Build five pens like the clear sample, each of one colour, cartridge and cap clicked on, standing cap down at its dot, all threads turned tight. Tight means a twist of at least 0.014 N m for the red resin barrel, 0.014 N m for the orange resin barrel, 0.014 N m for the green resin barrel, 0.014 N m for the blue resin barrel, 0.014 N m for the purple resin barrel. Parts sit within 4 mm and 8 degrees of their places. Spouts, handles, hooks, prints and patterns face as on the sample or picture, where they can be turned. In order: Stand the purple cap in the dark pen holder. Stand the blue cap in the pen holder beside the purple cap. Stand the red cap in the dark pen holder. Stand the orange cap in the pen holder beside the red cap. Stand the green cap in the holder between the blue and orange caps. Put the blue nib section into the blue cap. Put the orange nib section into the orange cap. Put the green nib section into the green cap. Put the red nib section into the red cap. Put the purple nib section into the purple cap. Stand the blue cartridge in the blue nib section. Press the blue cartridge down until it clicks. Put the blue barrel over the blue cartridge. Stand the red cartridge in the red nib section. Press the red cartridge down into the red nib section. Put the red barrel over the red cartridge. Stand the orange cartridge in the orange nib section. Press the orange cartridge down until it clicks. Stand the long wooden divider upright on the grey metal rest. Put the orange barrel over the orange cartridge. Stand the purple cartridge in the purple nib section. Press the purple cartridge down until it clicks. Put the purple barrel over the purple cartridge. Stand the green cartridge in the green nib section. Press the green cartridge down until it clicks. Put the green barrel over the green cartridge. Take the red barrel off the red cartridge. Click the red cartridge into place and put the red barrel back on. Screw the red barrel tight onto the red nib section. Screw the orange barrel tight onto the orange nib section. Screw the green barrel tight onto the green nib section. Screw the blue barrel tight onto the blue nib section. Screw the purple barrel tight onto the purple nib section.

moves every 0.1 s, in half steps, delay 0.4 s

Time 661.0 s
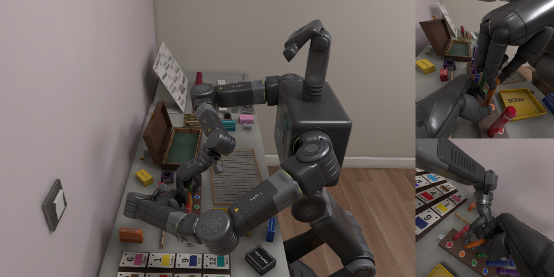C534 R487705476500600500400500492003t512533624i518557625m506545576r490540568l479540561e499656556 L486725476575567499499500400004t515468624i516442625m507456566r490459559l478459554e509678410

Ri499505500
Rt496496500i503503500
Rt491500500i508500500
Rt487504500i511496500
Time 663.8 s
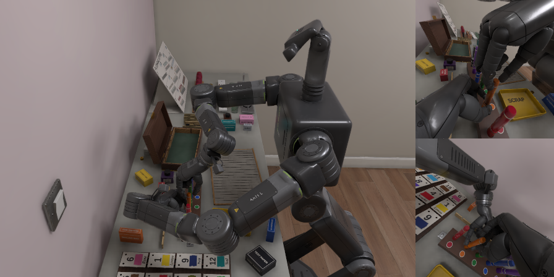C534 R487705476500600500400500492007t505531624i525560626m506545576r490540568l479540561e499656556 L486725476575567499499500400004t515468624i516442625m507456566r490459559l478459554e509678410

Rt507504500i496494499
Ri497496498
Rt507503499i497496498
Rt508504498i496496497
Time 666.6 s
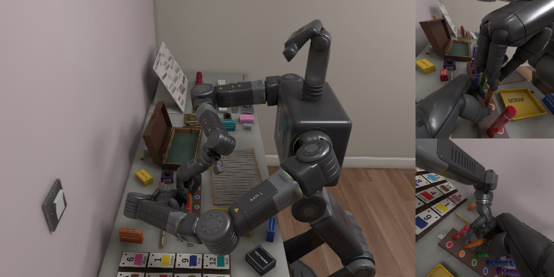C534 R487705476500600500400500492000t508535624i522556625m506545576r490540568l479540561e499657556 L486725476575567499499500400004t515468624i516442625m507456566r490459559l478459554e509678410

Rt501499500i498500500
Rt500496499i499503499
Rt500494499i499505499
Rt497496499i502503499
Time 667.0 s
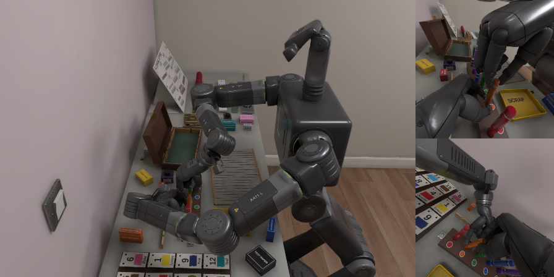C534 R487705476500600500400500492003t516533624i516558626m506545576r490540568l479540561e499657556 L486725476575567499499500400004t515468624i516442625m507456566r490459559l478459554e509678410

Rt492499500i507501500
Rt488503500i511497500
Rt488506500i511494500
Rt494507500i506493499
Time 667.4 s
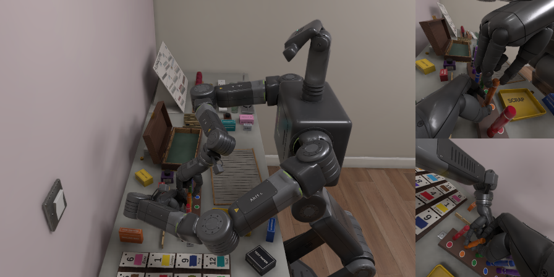C534 R487705476500600500400500492010t516529624i516562625m506545576r490540568l479540561e499657556 L486725476575567499499500400004t515468624i516442625m507456566r490459559l478459554e509678410

Rt501508500i500492499
Rt506509499i495491498
Rt507508499i495491498
Rt506504500i496495499
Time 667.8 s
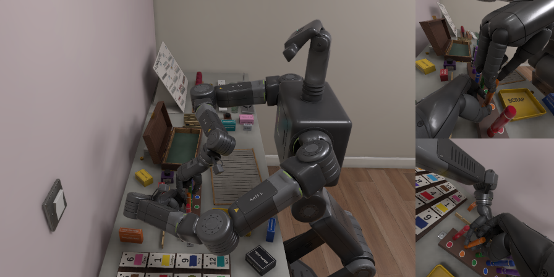C534 R487705476500600500400500492003t502533624i528557625m506545576r490540568l479540561e499657556 L486725476575567499499500400004t515468624i516442625m507456566r490459559l478459554e509678410

Rt507503500
Rt508503499i497496498
Rt508504499i496496498
Rt509505498i496496497
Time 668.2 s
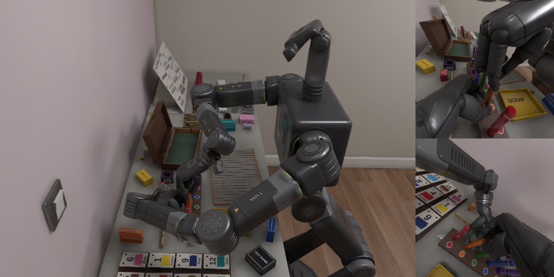C534 R487705476500600500400500492000t505538624i525553625m506545576r490540568l479540561e499657556 L486725476575567499499500400004t515468624i516442625m507456566r490459559l478459554e509678410

Rt508506498i495495497
Rt508507497i496494497
hold
hold
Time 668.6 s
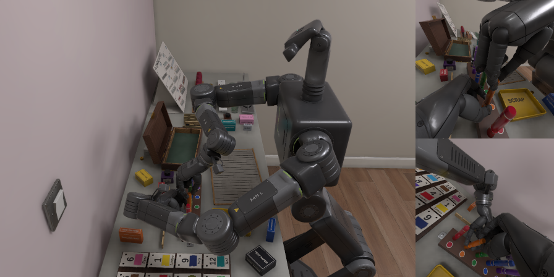C534 R487705476500600500400500492001t510535624i521556626m506545576r490540568l479540561e499657556 L486725476575567499499500400004t515468624i516442625m507456566r490459559l478459554e509678410

Rt501497500i499503500
Rt500494500i499505500
Rt498495500i500505500
Rt494497500i505502500
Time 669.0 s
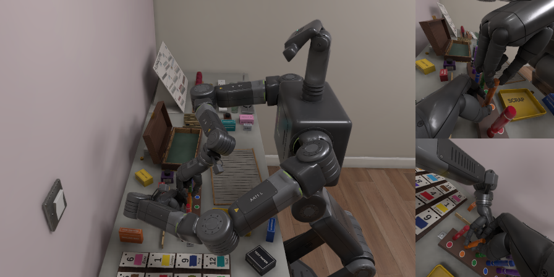C534 R487705476500600500400500492003t516533624i516558625m506545576r490540568l479540561e499657556 L486725476575567499499500400004t515468624i516442625m507456566r490459559l478459554e509678410

Rt489502500i510498500
Rt487505500i511495500
Rt491507500i508493500
Rt498508500i502493499
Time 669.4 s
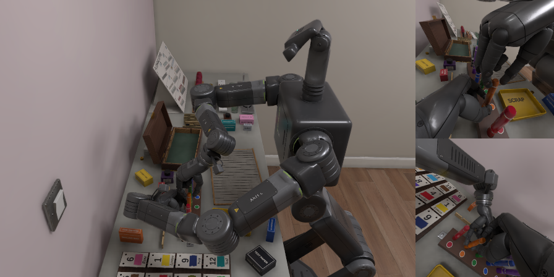C534 R487705476500600500400500492011t514528624i517563625m506545576r490540568l479540561e499657556 L486725476575567499499500400004t515468624i516442625m507456566r490459559l478459554e509678410

Rt505509499i497491498
Rt508509499i495491498
Rt508504500i496494499
hold
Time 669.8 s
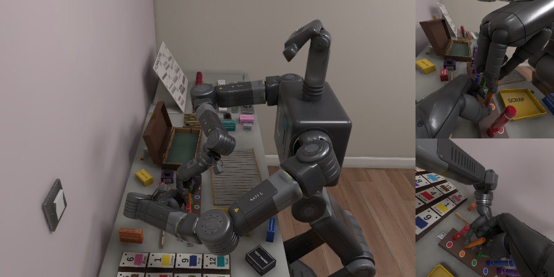C534 R487705476500600500400500492001t502534624i528556625m506545576r490540568l479540561e499657556 L486725476575567499499500400004t515468624i516442625m507456566r490459559l478459554e509678410

R503500503t507503499i497496498
Ri496496497
Rt508504498i495496497
Rt508505498i495496498
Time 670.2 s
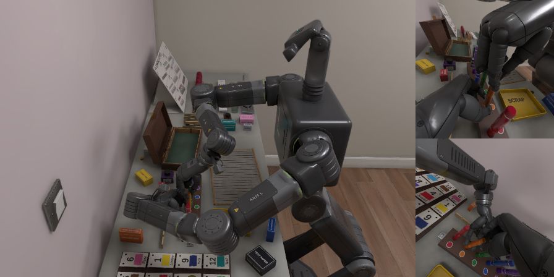C534 R487705476500600500400500492000t507537624i525553626m506545576r490540568l479540561e499657556 L486725476575567499499500400004t515468624i516442625m507456566r490459559l478459554e509678410

Rt509506498i496495498
Ri497494498
Rt506508498
Rt502498500i498501500
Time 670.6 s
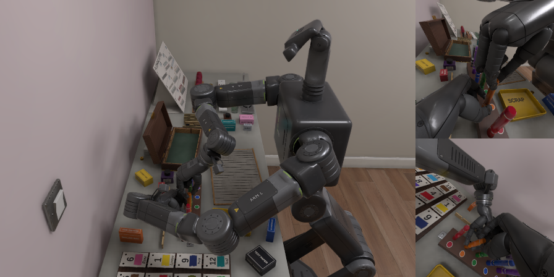C534 R487705476500600500400500492002t510534624i520556625m506545576r490540568l479540561e499657556 L486725476575567499499500400004t515468624i516442625m507456566r490459559l478459554e509678410

Rt501495500i499504500
Rt499494500i499505500
Rt496496500i503503500
R501498501t491500500i508500500
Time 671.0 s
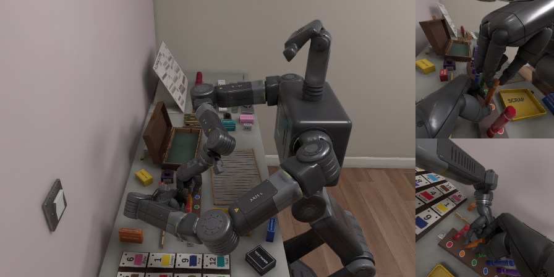C534 R487705476500600500400500492004t517533624i516558626m506545576r490540568l479540561e499657556 L486725476575567499499500400004t515468624i516442625m507456566r490459559l478459554e509678410

Rt487504500i511496500
Rt488507500i510494500
Rt495507499i505493499
Rt503509499i499492498
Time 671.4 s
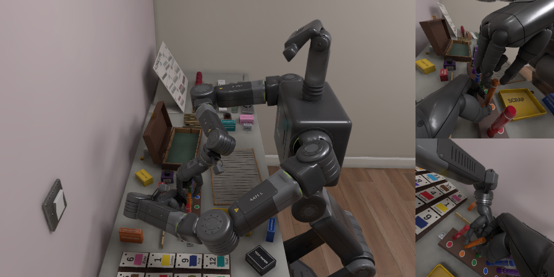C534 R487706476500600500400500492011t513528624i519563626m506545576r490540568l479540561e499657556 L486725476575567499499500400004t515468624i516442625m507456566r490459559l478459554e509678410

Rt507509499i495491498
Rt508506500
Rt506503500
Rt507503499i497495498
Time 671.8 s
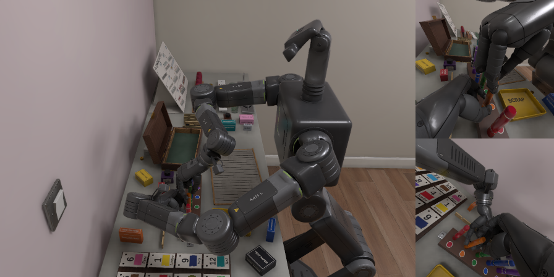C534 R487706476500600500400500492000t503536624i528555625m506545576r490540568l479540561e499657556 L486725476575567499499500400004t515468624i516442625m507456566r490459559l478459554e509678410

Ri496496498
Rt507504498i495496497
Rt508505498i495495497
Rt508506498i496494497
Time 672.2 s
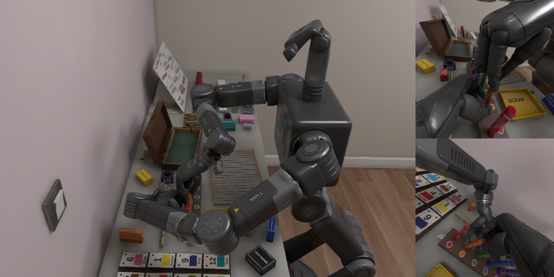C534 R487706476500600500400500492000t507537624i525554626m506545576r490540568l479540561e499657556 L486725476575567499499500400004t515468624i516442625m507456566r490459559l478459554e509678410

Rt508507498i497493498
hold
Rt502499500i498501500
Rt501496500i499503500
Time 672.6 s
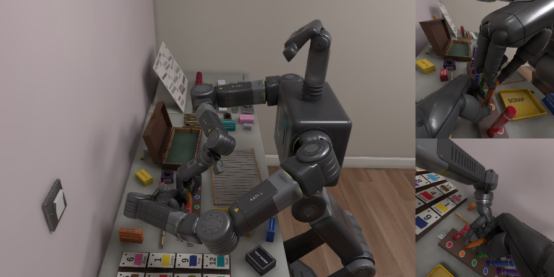C534 R487706476500600500400500492002t512534624i519557625m506545576r490540568l479540561e499657556 L486725476575567499499500400004t515468624i516442625m507456566r490459559l478459554e509678410

Rt500494499i499505499
Rt498496499i501503499
Rt493498500i506501500
Rt488503500i510497500
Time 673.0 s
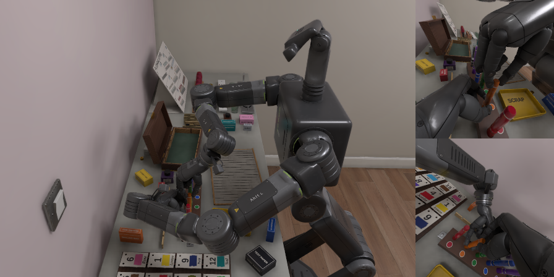C534 R487706476500600500400500492005t516532625i516560626m506545576r490540568l479540561e499657556 L486725476575567499499500400004t515468624i516442625m507456566r490459559l478459554e509678410

Rt487506500i511494500
Rt492507500i507493500
Rt500508500i501493499
Rt506509499i496491498
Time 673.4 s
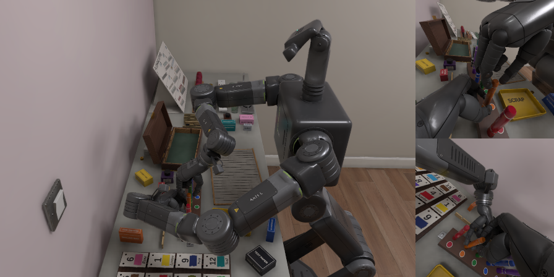C534 R487706476500600500400500492010t510528624i521562626m506545576r490540568l479540561e499657556 L486725476575567499499500400004t515468624i516442625m507456566r490459559l478459554e509678410

Rt508509499i495491498
Rt507504500i496495499
hold
Rt507503499i496496498
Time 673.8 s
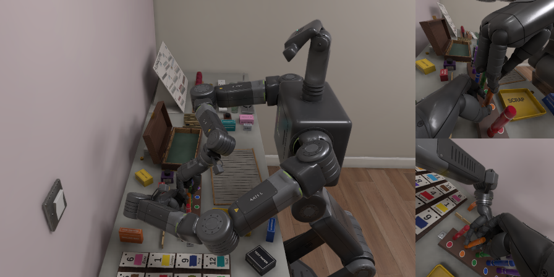C534 R487706476500600500400500492000t505537624i527554625m506545576r490540568l479540561e499657556 L486725476575567499499500400004t515468624i516442625m507456566r490459559l478459554e509678410

Rt507504498i496496497
Rt509504498i496495497
Rt509505498i496495497
Rt508506498i496494498
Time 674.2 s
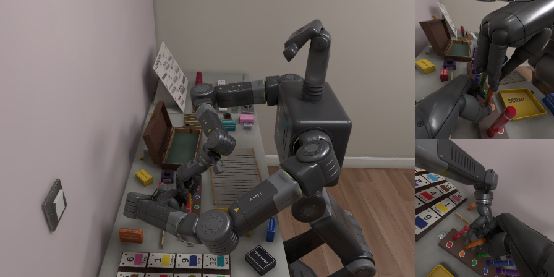C534 R487705476500600500400500492000t507537624i524554626m506545576r490540568l479540561e499657556 L486725476575567499499500400004t515468624i516442625m507456566r490459559l478459554e509678410

Rt506507498
hold
Rt501497500i499502500
Rt501494500i499505500
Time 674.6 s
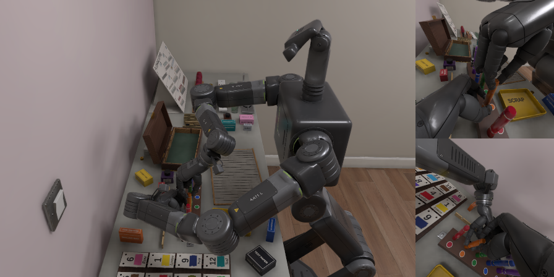C534 R487706476500600500400500492003t514533624i518557625m506545576r490540568l479540561e499657556 L486725476575567499499500400004t515468624i516442625m507456566r490459559l478459554e509678410

Rt499494500
R501500501t495497500i503503500
Rt490501500i509499500
Rt487505500i512495500
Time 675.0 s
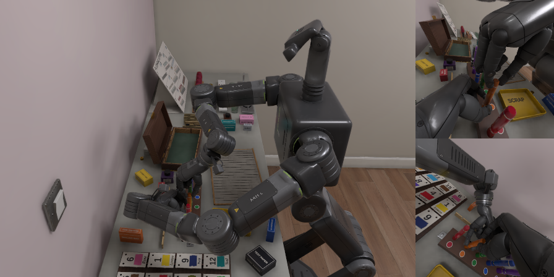C534 R487706476500600500400500492006t516531624i516560626m506545576r490540568l479540561e499657556 L486725476575567499499500400004t515468624i516442625m507456566r490459559l478459554e509678410

Rt490507499i509493499
Rt497508500i504493499
Rt504509499i498492498
Rt507509499i495491498
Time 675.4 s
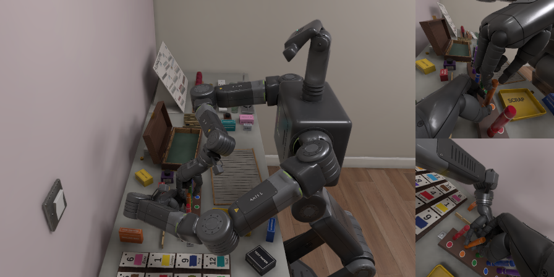C534 R487706476500600500400500492009t507529624i524561626m506545576r490540568l479540561e499657556 L486725476575567499499500400004t515468624i516442625m507456566r490459559l478459554e509678410

Rt507505500i495494499
Rt506503500
Rt507503499i497496498
R503498503t508503499i497496498
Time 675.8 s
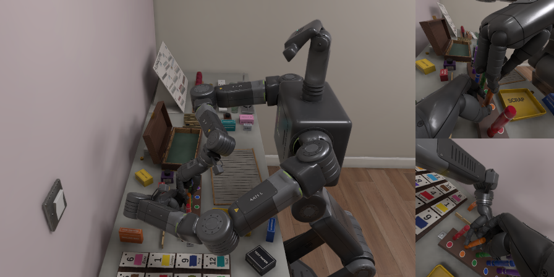C534 R487706476500600500400500492000t505539624i526553625m506545576r490540568l479540561e499657556 L486725476575567499499500400004t515468624i516442625m507456566r490459559l478459554e509678410

Rt508504498i496496497
Rt508504498i495495497
Rt509505498
Rt509506498i497494498
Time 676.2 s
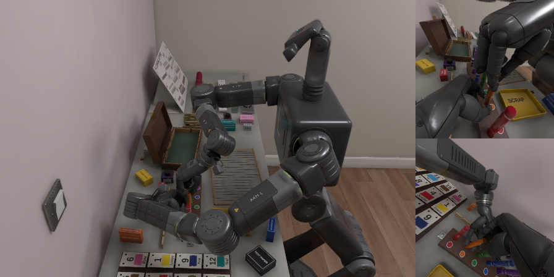C534 R487706476500600500400500492000t507537624i523555626m506545576r490540568l479540561e499657556 L486725476575567499499500400004t515468624i516442625m507456566r490459559l478459554e509678410

hold
Rt504506498i499494498
Rt502501499i499498499
Rt500494500i499505500
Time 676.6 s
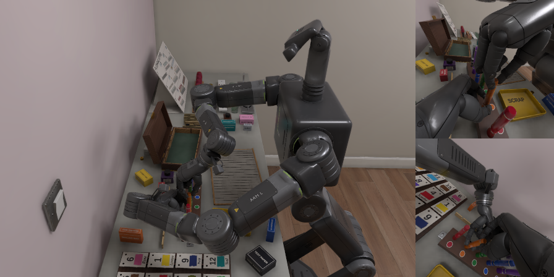C534 R487706476500600500400500492002t512534624i518557625m506545576r490540568l479540561e499657556 L486725476575567499499500400004t515468624i516441625m507456566r490459559l478459554e509678410

Rt500493500i499506500
Rt500494501
Rt499496501
Ri500501500
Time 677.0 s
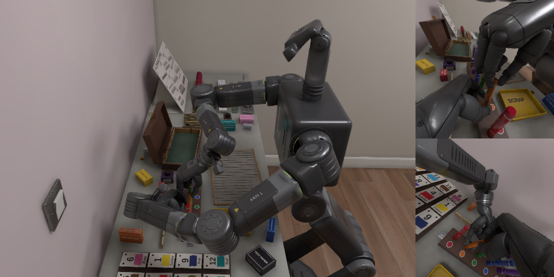C534 R487706476500600500400500492003t516534623i516558625m506545576r490540568l479540561e499657556 L486725476575567499499500400004t515467624i516441625m507456566r490459559l478459554e509678410

hold
Rt500501500
Ri500501500m500499499r500500499l500499499
Rt500502500m500499498r500500498
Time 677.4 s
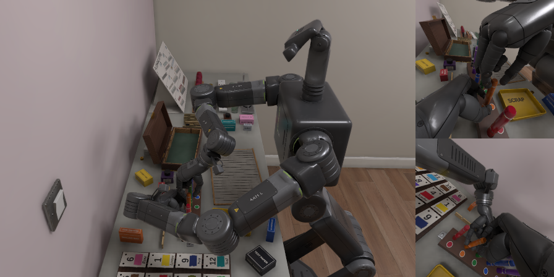C534 R487706476500600500400500492012t516527624i515563625m506545576r490540568l479540561e499657556 L486725476575567499499500400004t515468624i516441625m507456566r490459559l478459554e509678410

Rt499501500i499502500 Li501504499
Lt500499500i500502500
Lt500501500i500499500
Ri500501500 Li500499500
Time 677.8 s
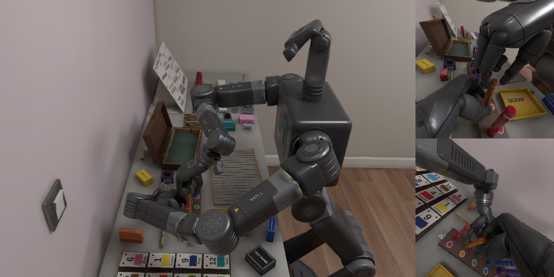C534 R487706476500600500400500492011t516528624i516564625m506544575r490540567l479540560e499657556 L486725476575567499499500400004t515468624i516441625m507456566r490459559l478459554e509678410

Lt500502500i500498500
Lt500502500i499497500
Lt500502500
Li499497500m500500502r500500502l500500502
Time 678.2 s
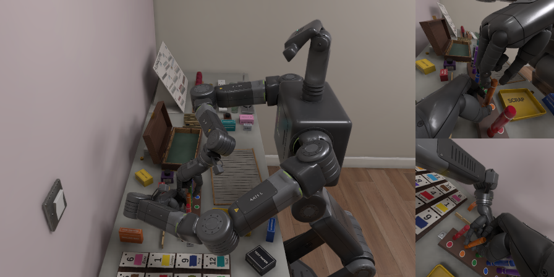C534 R487706476500600500400500492011t515529624i515565625m506544574r490540566l479539560e499657556 L486725476575567499499500400006t515469624i516440625m507456567r490459559l478459554e509678410

Li500497500m500501504r500501504
Lm500502504r500501505
Lm500501504r500501504l500500502
R501490501e499492499
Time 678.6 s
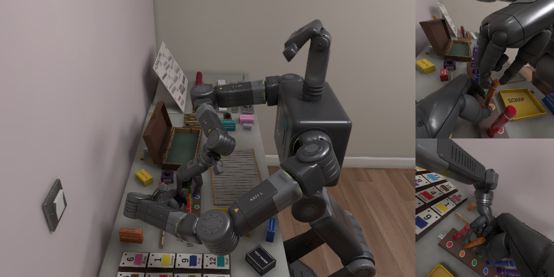C534 R487706476500600500400500492011t515529624i515565625m506544574r490540566l479539560e499657556 L486725476575567499499500400009t515471624i515437625m507456567r490459560l478459554e509678410

R501480501e497484500 Lm500500502r500500502
R501462501e496474502 L499494501m500499502l500500501
R503450503 L496492502
R501460501 L490486502
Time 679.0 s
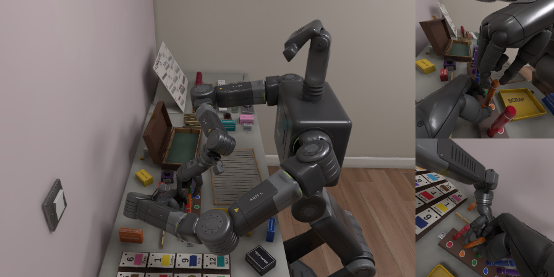C534 R487705476500600500400500492011t515529624i515565625m506544574r490540566l479539560e499656556 L486725476575567499499500400010t515471624i515435625m507458572r490460565l478459557e509678410

R501480501 L486480503l501501501
L476470502
L472466503
L479472502l500501501
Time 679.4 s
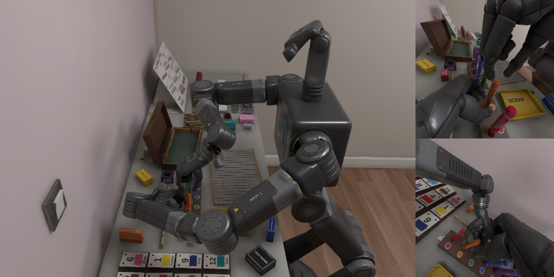C534 R487698476500600500400500492011t515529624i515565625m506544574r490540566l479539560e498652556 L485724476575567499499500400010t515471624i515435625m507457574r490460566l478459558e509678410

hold
L501496501500502500500
hold
Ll501500500
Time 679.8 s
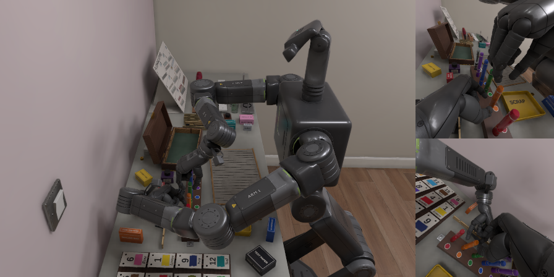C534 R487698476500600500400500492011t515529624i515565625m506544574r490540566l479539560e498651556 L480718476574567499499500400010t515471624i515435625m507457574r490460566l478460559e506675413

R503492506 L500492503e497490500
R503476511 L499480507
R502466530 L493464521
R504468562499500501500 L485456547499500501500
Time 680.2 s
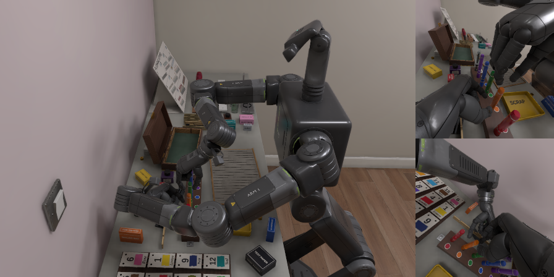C534 R487698476500600500400500492011t515529624i515565625m506544574r490540566l479539560e498652556 L480718476575567499498500400010t515471624i515435625m507457574r490460566l478461559e506675414

R504490576 L487472565
R504522562 L501508565
R503538531 L518538545
R503526508 L523542519
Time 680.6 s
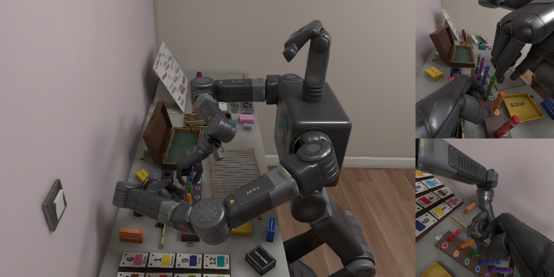C534 R487693481500600500400500492011t515529624i515565625m506544574r490540566l479539560e498649561 L478713479574567499498500400010t515471624i515435625m507457574r490460566l479461559e504672416

R503506500 L517528502
L511514497
hold
R501498501
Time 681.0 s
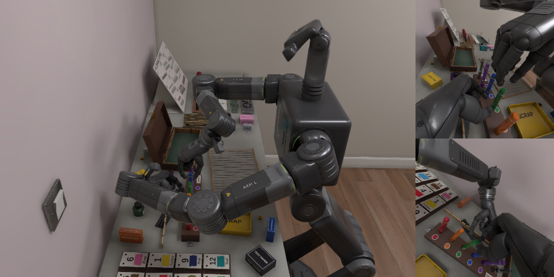C534 R487698490500600499400500492011t515529624i515565625m506544574r490540566l479539560e500653570 L480717489574567498498499400010t515471624i515435625m507457574r490460566l479461559e503674422

hold
hold
hold
R501498499
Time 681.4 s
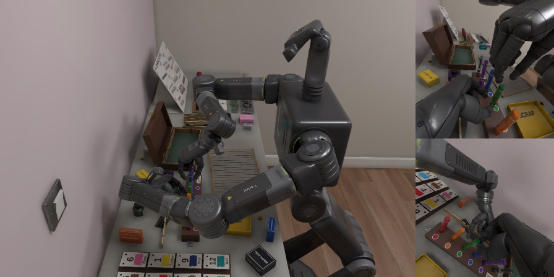C534 R487698489500600500400500492011t515529624i515565625m506544574r490540566l479539560e500653570 L481719489574567498498500400010t515471624i515435625m507457574r490460566l479461559e504676422

hold
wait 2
R500514500e500502500 L513510501
R501530499 L524520501500498500500e508508483
R501534499 L531528499
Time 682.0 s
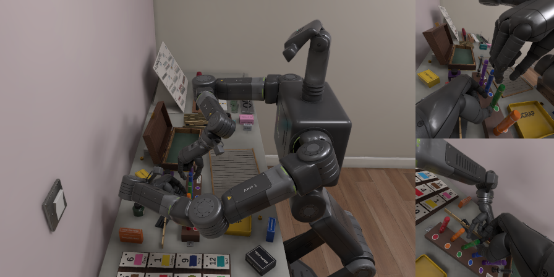C534 R487698489500600500400500492011t515529624i515565625m506544574r490540566l479539560e500653569 L481719489574567498498500400010t515471624i515435625m507457574r490460566l479461559e504676422

R503526500 L528524499
R501514501 L520516500
R501504501
hold
L501498501
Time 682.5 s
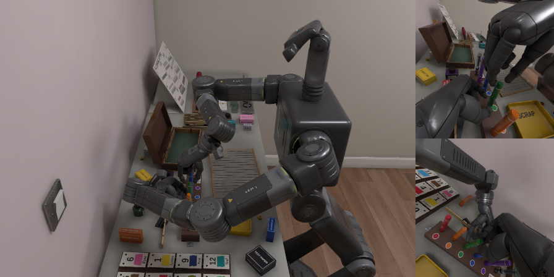C534 R487703489500600500400500492011t515529624i515565625m506544574r490540566l479539560e500655569 L485723489574567499499500400010t515471624i515435625m507457574r490460566l479461559e506678418

hold
Rt500505500i500496500 Lt500496500i500505500
hold
Ri500496500 Li500505500
Rt500504500i500495500 Lt500497500i500505500
Rt500504500 Lt500501500i500502500
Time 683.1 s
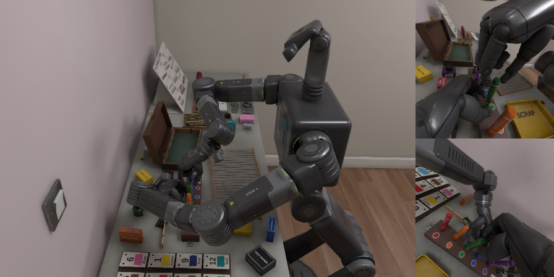C534 R487704489500600500400500492011t515529624i515565625m506544574r490540566l479539560e500656569 L486725489574567499499500400010t515471624i515435625m507457574r490460566l479461559e506678418

Rt501500500i500498500 Lt501497499i501505498r500500499
Rt501504498i501496498r500500499l500500499 Lt501492498i501508497m500500497r500500497l500500498
Rt501509497i502492497m500500497r500500497l500500497 Lt501488497i502510496
Rt501512496i502490496 Lt501489497m500500497r500500497l501500497
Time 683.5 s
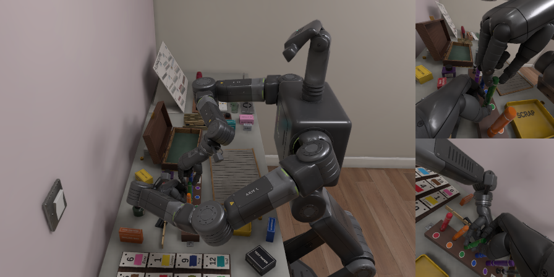C534 R487704489500600500400500492004t515533625i515560626m506544574r490540566l479539560e500656569 L486725489574567499499500400004t515468624i515440626m507457574r490460566l479461559e506678418

Rm500500497r500500497 Li502510497m500500497r500500497
Rm500500497r500500497l501501498 Lm500500497l501499498
Rm500500497l501501498 Lm500500497r500500497l500500498
Rm500500497r500500497l501501498 Lm500500497l500500498
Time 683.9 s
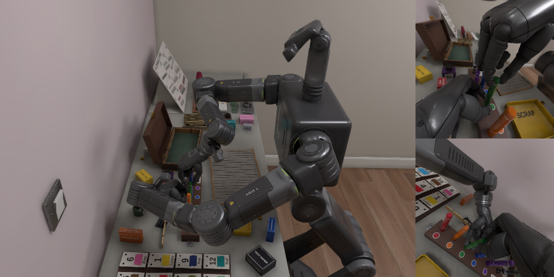C534 R487704489500600500400500492002t515535624i516559625m506544573r490540564l479539558e500656569 L486725489574567499499500400003t515467624i516441625m507457571r490460564l479461557e506678418

Rm500500497r500500497l500500498
Lm500500497r500499497l500499498
Rt501507498i501493498m500500498l500500499
Rt500503499i500498499m500500501r500500501 Lm500500497l500499498
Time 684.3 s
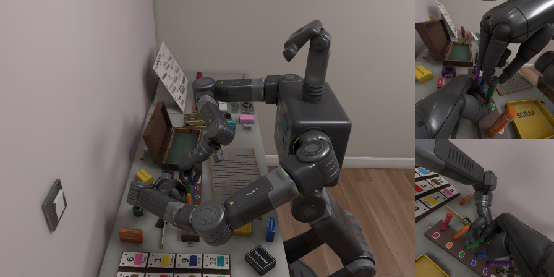C534 R487704489500600500400500492001t515535624i516559625m506544569r490540561l479540555e500656569 L486725489574567499499500400003t515466624i516441625m507456568r490460561l479460555e506678418

Rt500499500i500501500l500500501
Rt500499500i500501500 Lm500499498r500499499l500499499
Rt500498500i500502500
Rt500498500i500502500
Lr499499499l500499499
